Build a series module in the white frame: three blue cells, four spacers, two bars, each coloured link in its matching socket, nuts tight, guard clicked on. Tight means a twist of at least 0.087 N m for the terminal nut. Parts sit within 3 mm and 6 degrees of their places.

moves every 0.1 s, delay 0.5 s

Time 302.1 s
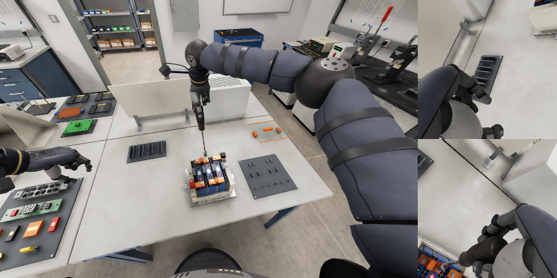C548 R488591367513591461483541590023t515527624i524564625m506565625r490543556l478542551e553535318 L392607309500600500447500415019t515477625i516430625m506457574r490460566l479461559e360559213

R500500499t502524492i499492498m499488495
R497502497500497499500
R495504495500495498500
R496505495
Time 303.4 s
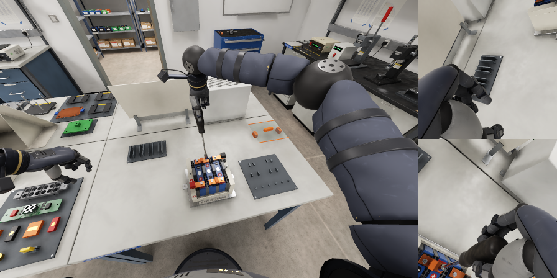C548 R487594365515591461485541590023t515527624i524564625m506565625r490543556l478542551e552536318 L392607309500600500447500415019t515477625i516430625m506457574r490460566l479461559e360559213

R510492475515501505500e542482494
R512491468518500506500e545479490
R512493466519500507500
R510496467519500507500
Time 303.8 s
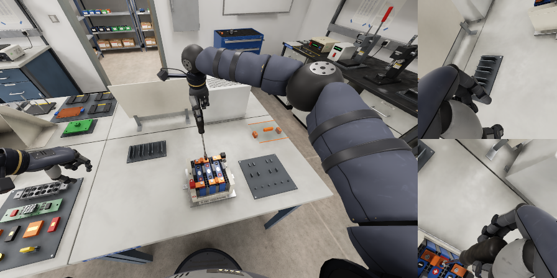C548 R487594365517588456486547587023t516527624i524564625m506565625r490543556l478542551e549537318 L392607309500600500447500415019t515477625i516430625m506457574r490460566l479461559e360559213

R507499474515500505500
R504501483510500503500t500521493m500490496
R502502492505500502500t500522493m500489496
R501502498t500523492i499491497
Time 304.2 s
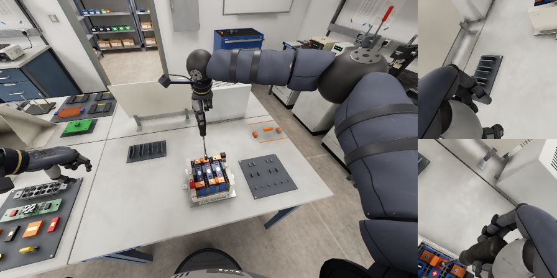C548 R490591356511596475483527595022t516527624i524564625m506565625r490543556l478542551e565530316 L392607309500600500447500415019t515477625i516430625m506457574r490460566l479461559e360559213

hold
Rm500488495
hold
hold
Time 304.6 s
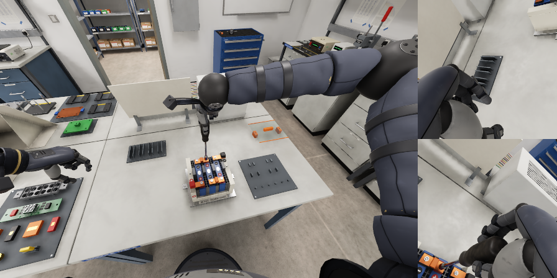C548 R493591346503600499482501598023t516527624i524564625m506565625r490543556l478542551e576526312 L392607309500600500447500415019t515477625i516430625m506457574r490460566l479461559e360559213

R501500500500520499500e481495504
R501500500500541499500
R499500500500548500500e455494507
R498500500500549499500
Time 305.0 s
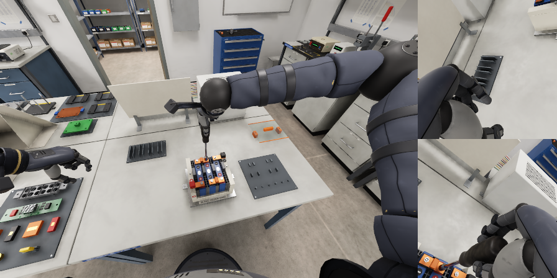C548 R493591346502600500482500598022t515527624i524564625m506565625r490543556l478542551e576527312 L392607309500600500447500415019t515477625i516430625m506457574r490460566l479461559e360559213

R500499500500549499500
R501500499500549499500e459499500
R502500499500549499500e458490495
R501499499500549499500
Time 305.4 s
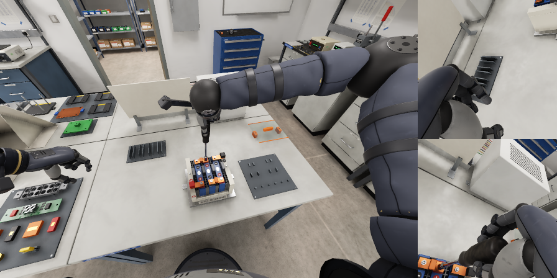C548 R494592346502600499512500599022t515527624i524564625m507565625r490543556l478542551e568526314 L392607309500600500447500415019t515477625i516430625m506457574r490460566l479461559e359559213

R500499500500549500500e477521504
R500500500500547500500t503523493e481519503
R501500500500538499500e484505498
R501500499500528499500e487497496
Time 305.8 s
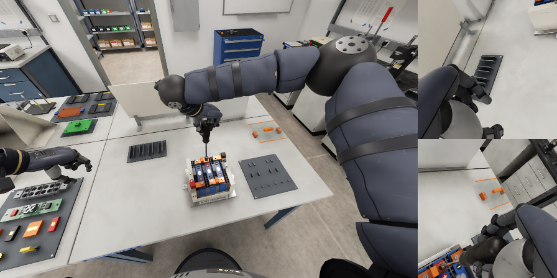C548 R494592346502600498576500565022t514527624i524563625m507565625r490543556l478542551e551525315 L392607309500600500447500415019t515477625i516430625m506457574r490460566l479461559e360559213

R501501498500523500500e484483491
R500500499500521500500e476471483
R500499501501515500500e481478486
hold
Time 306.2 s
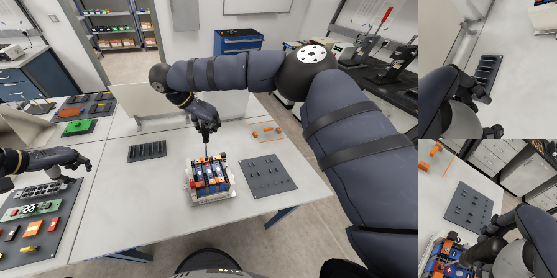C548 R494592345500600497600499497022t514527624i524563625m507566625r490543556l478542551e539529316 L393607309500600500447500415019t515477625i516430625m506457574r490460566l479461559e360559213

hold
hold
hold
hold
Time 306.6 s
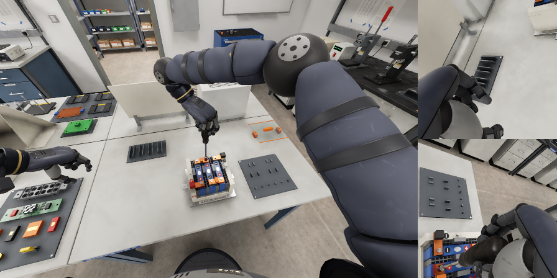C548 R494592345500600497591498459022t515527624i525564625m507565625r490543556l478542551e530523312 L392607309500600500447500415019t515477625i516430625m506457574r490460566l479461559e360559213

R499500499 L499500499
R499500499
hold
hold
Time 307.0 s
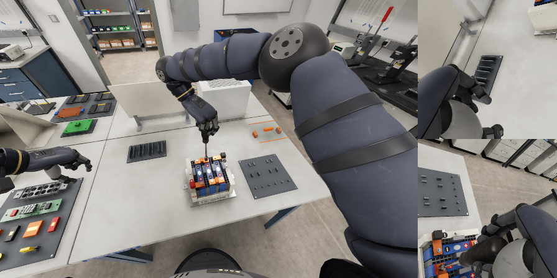C548 R494592345500600498589499454023t515527624i525564625m507565625r490543556l478542551e529521310 L392607309500600500447500415019t515477625i516430625m506457574r490460566l479461559e360559213

R501499500500499500500t502520494i498493498m499490496
R500500499500498500500t501509498i499497499m500496498
R500500499500497500500t500499500i500501500m500501500e503502502
R500500500500494500500t500498500i501502500m500502500e507504503
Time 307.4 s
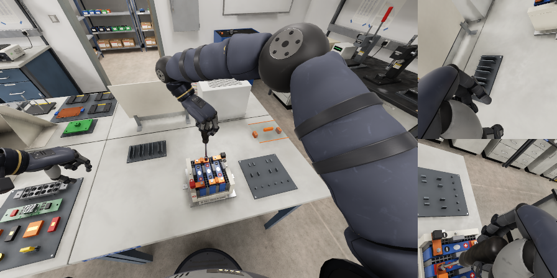C548 R494592345500600498589499454023t515527624i525564625m507565625r490543556l478542551e529521310 L392607309500600500447500415019t515477625i516430625m506457574r490460566l479461559e360559213

R501500500500475500500t500497500i500503500m500503500e516506507
R501501499499454500500t500496500i500504500m500504500e528511511
R501500500500445501500t500492500i500509500m500509500r500498504l500498502e535513512
R500499500501444501500i500508500m500507500l501498503
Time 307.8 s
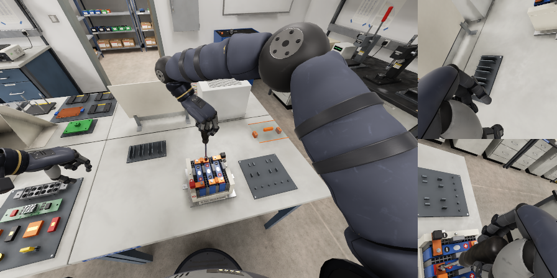C548 R494592345500600498590499456023t515527624i524564625m506566625r490543556l478542551e529521310 L392607309500600500447500415019t515477625i516430625m506457574r490460566l479461559e360559213

R500499500501444501500t500496500i499506500r500498507l501498504
R499499500500443501500l501499505
R500499500500443500500r500500504
R501500499500444500500r500500502l500500503e547494495
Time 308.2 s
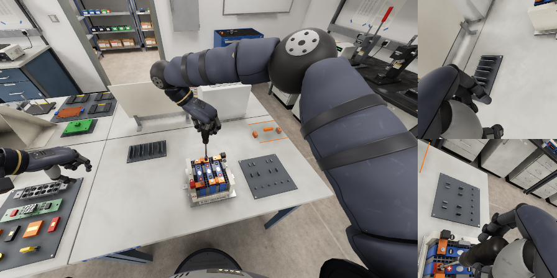C548 R494592345501600497600499492030t515523624i524568625m506569625r490543556l478542551e536524313 L392607309500600500447500415019t515477625i516430625m506457574r490460566l479461559e360559213

R501501500500444501500r500500502
R501501500500444501500e553505491
R501501500499447501500r500500501l500500501
R501500500499450501500r500500501
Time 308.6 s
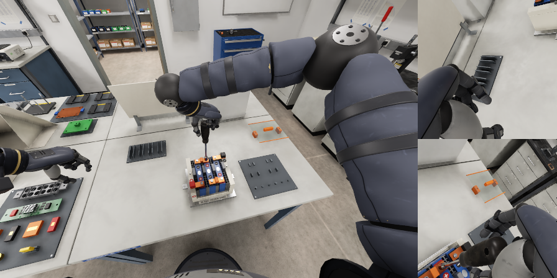C548 R494591345501600499570500571044t515517624i524576625m506576625r490540562l479539556e552522314 L392607309500600500447500415019t515477625i516430625m506457574r490460566l479461559e360559213

R501500500500455501500e532514492
R501500501500460501500
R500501501499463501500
R500501502499465501500
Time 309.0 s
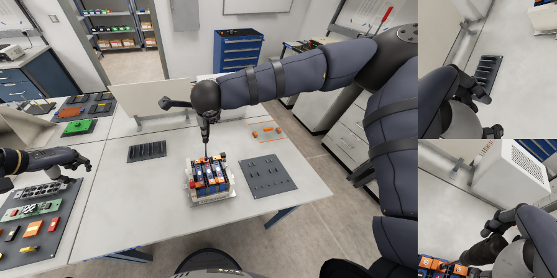C548 R493592345502600500492500600044t515517624i524576625m506576625r490540565l479539559e573522312 L392607309500600500447500415019t515477625i516430625m506457574r490460566l479461559e360559213

R500500502499465501500e503517503
R500500501499465501500
R500500500500463500500
R501501500500458500500
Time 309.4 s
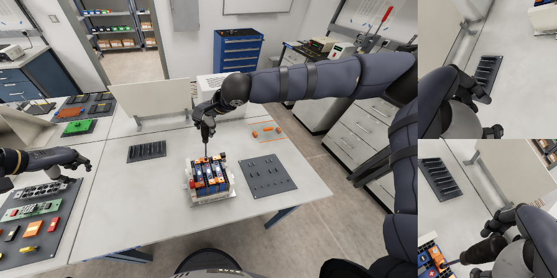C548 R494591345502600501429501571044t515517624i524576625m506576625r490540566l479539560e587527308 L392607309500600500447500415019t515477625i516430625m506457574r490460566l479461559e360559213

R500501501499455500500e475523514
R500501501499450500500
R499500500500445500500e454510515
R499501500500443500500
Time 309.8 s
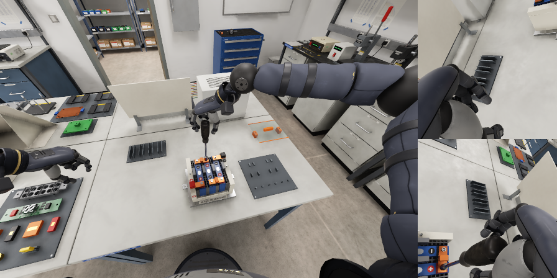C548 R493591345500600500403500525044t515517624i524576625m506576625r490540566l479539560e590536309 L392607309500600500447500415019t515477625i516430625m506457574r490460566l479461559e360559213

R499500500500446499500
R499500499500465499500
R500500499500487499500e485495501
R502500500501497499500
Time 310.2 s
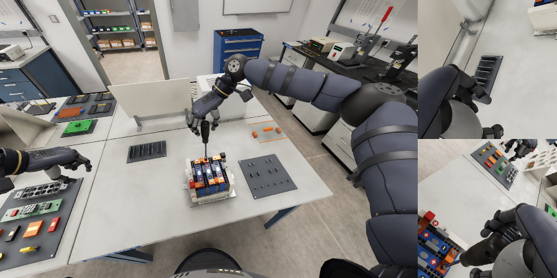C548 R494592345500600500409500458044t515517624i524576625m506576625r490540566l479539560e579547315 L392607309500600500447500415019t515477625i516430625m506457574r490460566l479461559e360559213

hold
hold
hold
hold
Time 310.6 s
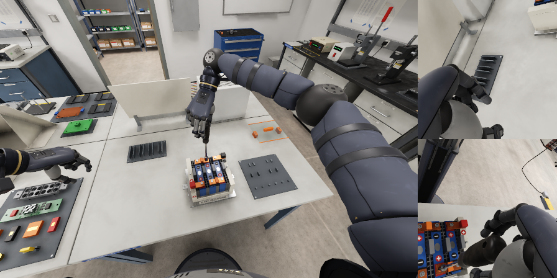C548 R494592345499600499460499408044t515517624i524576625m506576625r490540566l479539560e560549319 L392607309500600500447500415019t515477625i516430625m506457574r490460566l479461559e361559213

hold
R500500501
hold
hold
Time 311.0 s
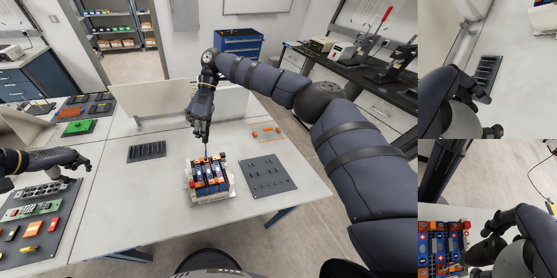C548 R493592345500600499463499407044t515517624i524576625m506576625r490540566l479539560e558547320 L392607309500600500447500415019t515477625i516430625m506457574r490460566l479461559e360559213

hold
Rt500504500i500497500m500497500
Rt500505500i500495500m500495500
Rt500505500m500495500
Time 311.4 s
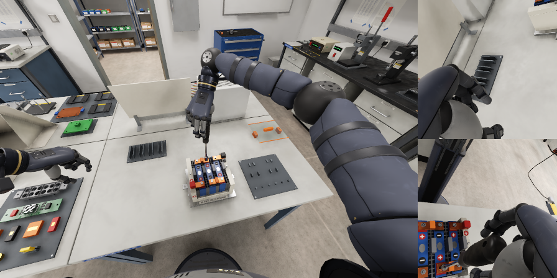C548 R493592345500600500462500407044t515517624i524576625m506576625r490540566l479539560e558547320 L392607309500600500447500415019t515477625i516430625m506457574r490460566l479461559e360559213

R501500500t500505500i500495500m500495500
Rt500504500i500495500m500495500
Rt500504500i500495500m500495500
Rt500505500i500495500m500495500
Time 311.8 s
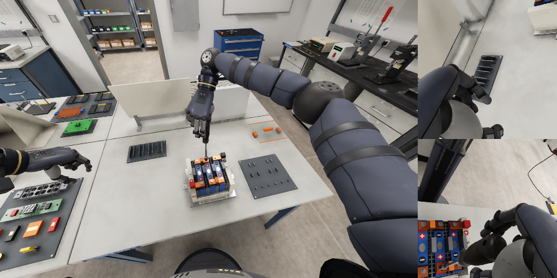C548 R493592345500600500462500407041t515519624i524575625m506575625r490540566l479539560e558547320 L392607309500600500447500415019t515477625i516430625m506457574r490460566l479461559e360559213

Rt500500499i500501500m500495500
Rt500507498i500497499m500498499
Rt501515496i499494498m500496497r500500497l500500498
R500500500500503500500t501518496i499492498m499494497l501500497
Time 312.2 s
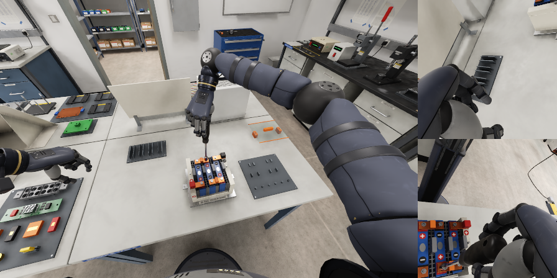C548 R493592345500600500462500407029t515524625i524568625m506568625r490540566l479539560e558547320 L392607309500600500447500415019t515477625i516430625m506457574r490460566l479461559e360559213

R500500500500522500500r500500497
R501500500500544500500r500500497l501501497
R503500499500555500500t503517496i499491498m500492497e556495489
R503500499500557501500t503518495m500491497r500500497l500500498
R501500499501554501500r500500497l500500498
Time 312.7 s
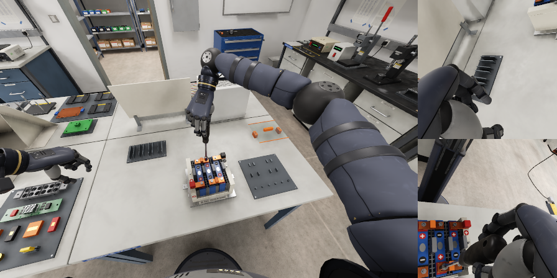C548 R493592345500600500462500408026t515525624i524567625m507566625r490540564l478539558e558547320 L392607309500600500447500415019t515477625i516430625m506457574r490460566l479461559e360559213

R499500499500549501500l500500498e535476483
R498500499500544501500m500492497r500501497l500501498
R499500500500539501500e512465487
R500500500500536500500
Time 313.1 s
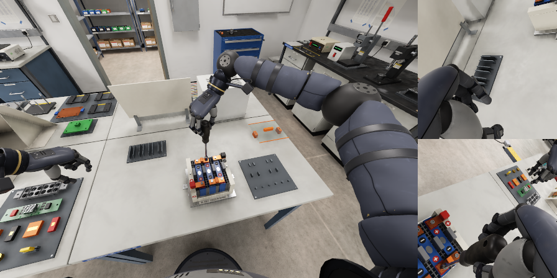C548 R494592345501600500414501450025t514526624i524567625m506566625r490540561l479540555e573547317 L392607309500600500447500415019t515477625i516430625m506457574r490460566l479461559e360559213

R501500499500534500500i498490497r499501499l500501499
R500500499500533500500
R500500499500534500500e492490500
R499500500500534500500e494507506
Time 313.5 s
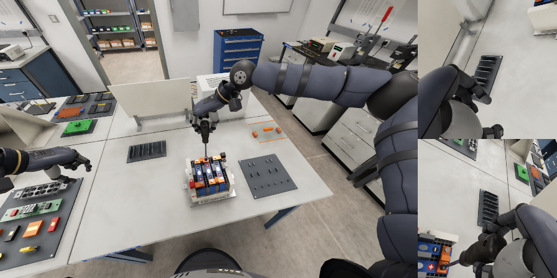C548 R493592345500600499402500519025t514526624i524567625m506566625r491541558l479540552e588537310 L392607309500600500447500415019t515477625i516430625m506457574r490460566l479461559e360559213

R500500501500539500500
R501500501500545500500
R500500500500550499500
R499500500500555499500
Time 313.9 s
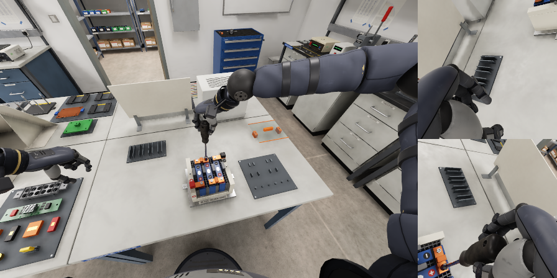C548 R494592345500600500424500565025t514526624i524567625m506566625r490542556l478541551e587523307 L392607309500600500447500415019t515477625i516430625m506457574r490460566l479461559e360559213

R498500500500557499500e445493509
R499500500500558499500
R500500499499558499500e449503505
R501500499499558500500
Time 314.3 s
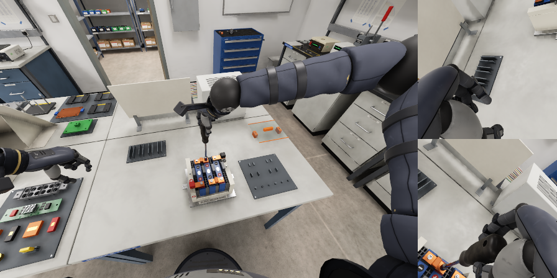C548 R494592345499600500476500597025t514526624i523567625m506566625r490542556l478541551e580522309 L392607309500600500447500415019t515477625i516430625m506457574r490460566l479461559e360559213

R501500499499558499500e459511502
R500500499499558500500e468525505
R499500499500552500500
R500501499499537500500e484512501
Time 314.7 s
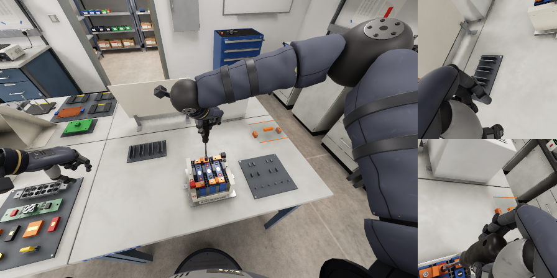C548 R494592346499600501558500582025t514526624i523567625m506566625r490542556l478541551e559520314 L392607309500600500447500415019t515477625i516430625m506457574r490460566l479461559e360559213

R501500499499525500500e488499498
R501500498499520500500e486488494
R500501498499520500500t504518495r500501499e477472485
R500501500500520500500e472469481
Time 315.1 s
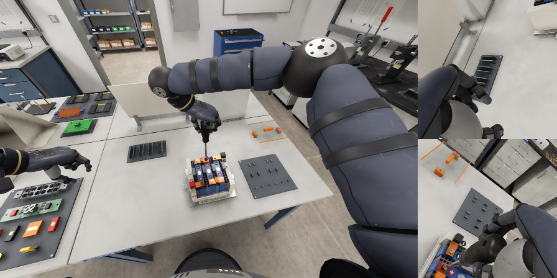C548 R494592346500600501600500509025t514526624i523567625m506566625r490542556l478541551e542526315 L392607309500600500447500415019t515477625i516430625m506457574r490460566l479461559e360558213

R500500501501514500500e480482487
R500500501
hold
hold
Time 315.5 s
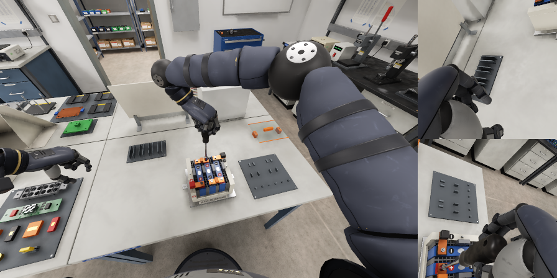C548 R494592345500600499595500470025t514526624i523567625m506566625r490542556l478541551e535527314 L392607309500600500447500415019t515477625i516430625m506457574r490460566l479461559e360559213

hold
hold
hold
R500500499
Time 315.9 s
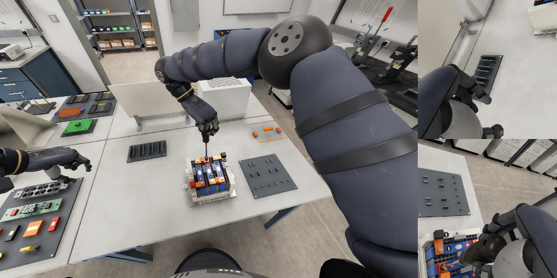C548 R494592345500600500589500454025t516526624i523567625m506566625r490543556l478541551e528519309 L392607309500600500447500415019t515477625i516430625m506457574r490460566l479461559e360559213

Rt501518495
hold
hold
hold
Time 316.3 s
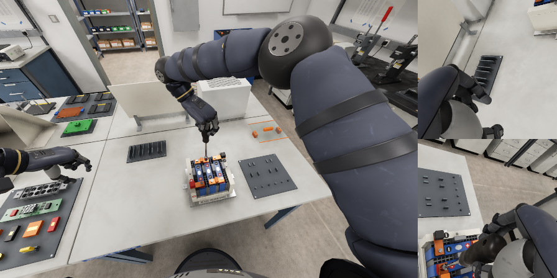C548 R494592345500600500589500454025t516526624i523567625m506566625r490543556l478541551e528519309 L392607309500600500447500415019t515477625i516430625m506457574r490460566l479461559e360559213

Rt501512497i499494498m500495498
R500500500500498500500t500503500i500498500m500499500
R501500500500497500500t500499500i500501500m500501500e503502502
R501500500500494500500t500498500i500502500m500502500e506504504
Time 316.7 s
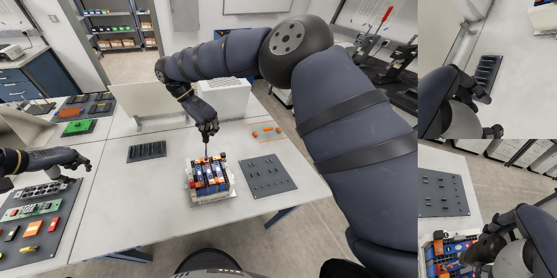C548 R494592345500600500589500455025t515526624i523567625m506566625r490543556l478541551e528519309 L392607309500600500447500415019t515477625i516430625m506457574r490460566l479461559e360559213

R501501500499475500500t500497500i500504500m500503500e516505507
R501502499499454500500t500495500i500505500m500506500r500500501l500500501e529509512
R500500500500445500500t500494500i500506500m500508500r500500503e537510512
R500498501501444501500r500499503l501498505
R500499500501444501500r500498507l500499503
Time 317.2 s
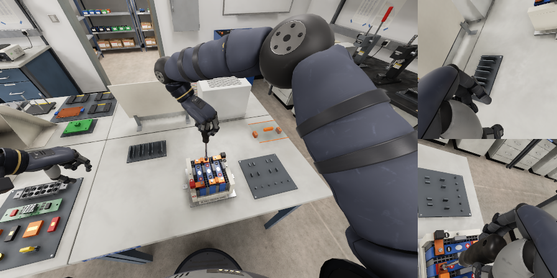C548 R494592345500600500590500457028t515525625i524568625m506567625r490543556l478541551e529519309 L392607309500600500447500415019t515477625i516430625m506457574r490460566l479461559e360559213

R500500499501443500500r500499504l501497504
R500500500500443500500r500500504l501498503
R501500500500444500500r500500502l501499503
R501500500500444500500r500500502e551500493
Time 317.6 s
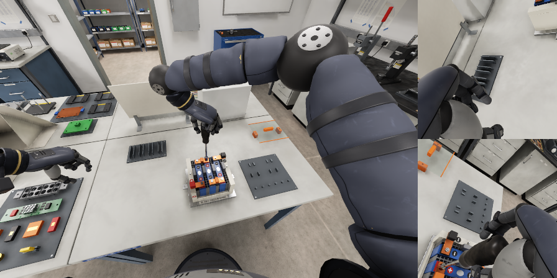C548 R494592345500600499599500514039t515520624i524574625m506573625r490542557l478542552e540522313 L392607309500600500447500415019t515477625i516430625m506457574r490460566l479461559e360559213

R501500500500444500500r500500502
R501499500500447501500l500501501e548511491
R501500500500450501500r500499501
R501500501500455501500
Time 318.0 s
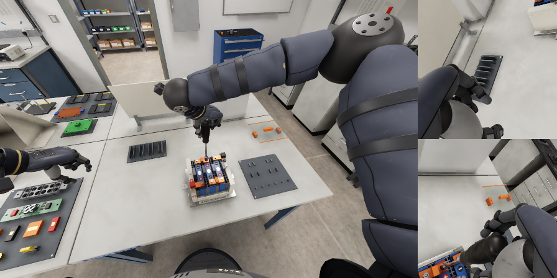C548 R494592345500600500553500585044t515517624i524576625m506576625r490541563l479538557e557519313 L392607309500600500447500415019t515477625i516430625m506457574r490460566l479461559e360559213

R501500502499461501500
R500501502499465501500e515512497
R500501501500465500500
R500500501500465500500e507528505
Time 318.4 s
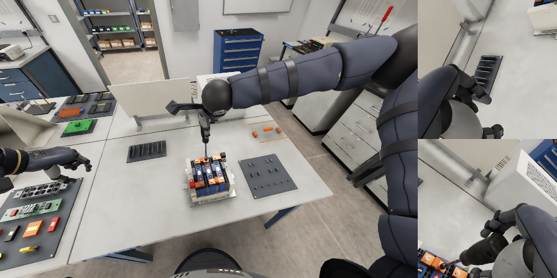C548 R494592345501600500472500596044t515517624i524576625m506576625r490541565l479539559e578521310 L392607309500600500447500415019t515477625i516430625m506457574r490460566l479461559e360559213

R500500501499465500500
R501501501500463500500
R501501501500459500500
R500501500500455500500
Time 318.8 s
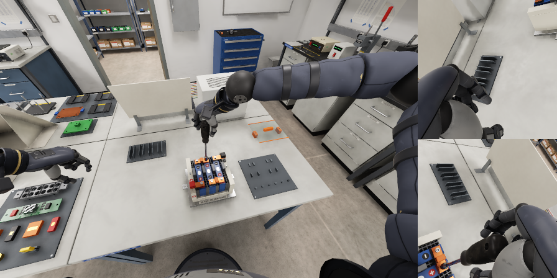C548 R494592345500600500421500561044t515517624i524576625m506576625r490540566l479539559e588527307 L392607309500600500447500415019t515477625i516430625m506457574r490460566l479461559e360559213

R499500500500450500500e464517516
R499500500500446500500
R499500500500444500500
R500501500500445499500e444500510
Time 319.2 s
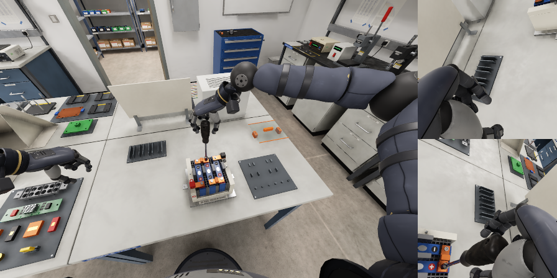C548 R494592345501600500401501512044t515517624i524576625m506576625r490540566l479539559e589539310 L392607309500600500447500415019t515477625i516430625m506457574r490460566l479461559e360559213

R500500500500462499500
R500499500500485499500
R501499500501497499500
hold
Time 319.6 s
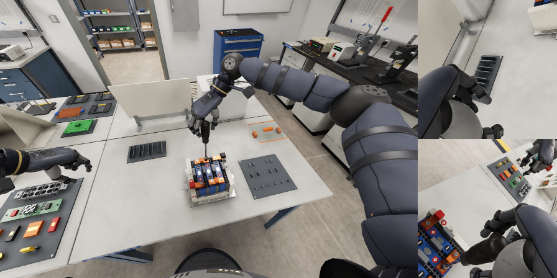C548 R494592345500600500419500441044t515517624i524576625m506576625r490540566l479539559e575548317 L392607309500600500447500415019t515477625i516430625m506457574r490460566l479461559e360559213

hold
hold
hold
hold
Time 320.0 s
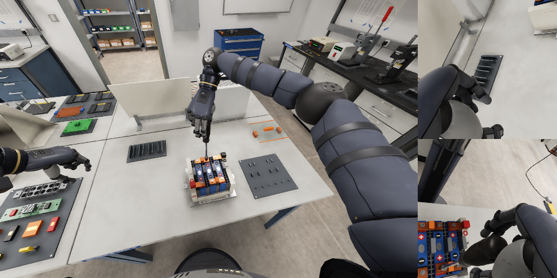C548 R494591345499600499462499408044t515517624i524576625m506576625r490540566l479539559e560547319 L393607309500600500447500415019t515477625i516430625m506457574r490460566l479461559e361559213

R501500500
hold
R501500501
hold
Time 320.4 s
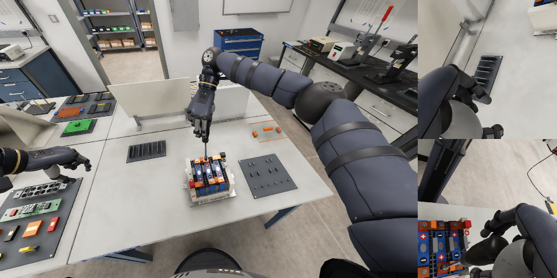C548 R494591345500600500462500408044t515517624i524576625m506576625r490540566l479539559e558547319 L392606309500600500447500415019t515477625i516430625m506457574r490460566l479461559e360559213

Rt500505500i500495500m500495500
hold
Rt500505500i500495500
Rt500504500i500495500m500495500
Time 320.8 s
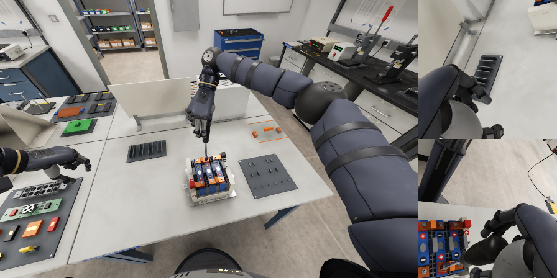C548 R494591345500600500462500408044t515517624i524576625m506576625r490540566l479539559e559547320 L392607309500600500447500415019t515477625i516430625m506457574r490460566l479461559e360559213

Rt500504500i500495500
Rt500504500i500495500m500495500
Rt500505500i500495500m500495500
Rt499500500i500495500m500495500
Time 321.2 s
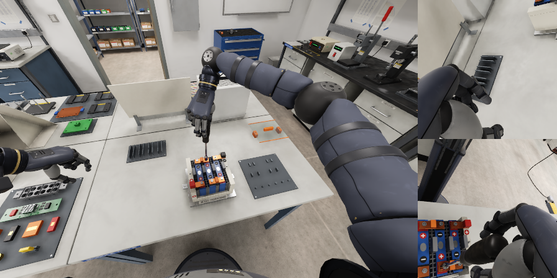C548 R494591345500600500462500408037t515521624i524572625m506573625r490540566l479539559e559547319 L392607309500600500447500415019t515477625i516430625m506457574r490460566l479461559e360559213

Rt500505498i500498499m500499499
Rt501514496i499496498m500497498r500500498l500500498
Rt502521494i499494498m500494497r500500497
Ri499492498m499492497r500500497l501500497
